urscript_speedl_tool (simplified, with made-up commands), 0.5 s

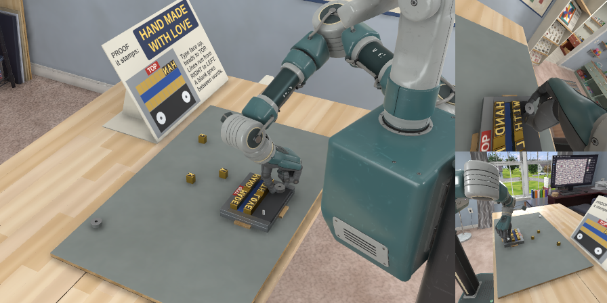R 119 835 1039, 2 100 2, 88 -3 48, 11, tips 14 28 124, 15 64 126, 6 44 69, -10 40 61, -21 39 55. Camera 885, 0 58 82, 100 0 0

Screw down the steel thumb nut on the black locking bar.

speedl(in_tool([0.000, -0.001, -0.001, 0.00, 0.06, -1.70]), a=5)
rq_move(211)
set_thumb([0.000, -0.014, 0.001])
set_index([-0.001, 0.016, 0.000])
set_middle([0.000, 0.000, 0.002])
set_ring([0.000, 0.000, 0.000])
set_little([0.000, 0.000, 0.000])
